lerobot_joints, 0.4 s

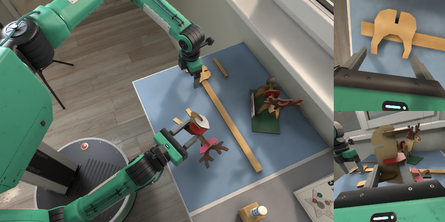R joints 18 -8 -37 102 33 -34 156, 581 197 127, 57 82 -1, 82 -57 0, 45. L joints 87 76 -102 105 85 -76 68, 513 477 25, 1 0 -100, 63 -78 1, 104. Torso joints 577. Base. Camera 612 -102 798, -17 45 -88, 96 26 -6
{"right_j1.pos": 17.6, "right_j2.pos": -7.5, "right_j3.pos": -36.8, "right_j4.pos": 101.7, "right_j5.pos": 33.3, "right_j6.pos": -33.7, "right_j7.pos": 156.0, "right_grip.pos": 41, "left_j1.pos": 87.1, "left_j2.pos": 76.1, "left_j3.pos": -101.5, "left_j4.pos": 104.8, "left_j5.pos": 85.2, "left_j6.pos": -75.6, "left_j7.pos": 68.2, "left_grip.pos": 94, "t1.pos": 576.5, "forward.pos": 0.0, "left.pos": 0.0, "turn_left.pos": 0.0}

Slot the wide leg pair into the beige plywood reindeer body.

{"right_j1.pos": 17.6, "right_j2.pos": -7.5, "right_j3.pos": -36.8, "right_j4.pos": 101.7, "right_j5.pos": 33.3, "right_j6.pos": -33.6, "right_j7.pos": 155.9, "right_grip.pos": 32, "left_j1.pos": 86.6, "left_j2.pos": 76.0, "left_j3.pos": -101.7, "left_j4.pos": 104.7, "left_j5.pos": 84.9, "left_j6.pos": -75.0, "left_j7.pos": 68.4, "left_grip.pos": 94, "t1.pos": 576.6, "forward.pos": 0.1, "left.pos": 0.2, "turn_left.pos": 0.0}
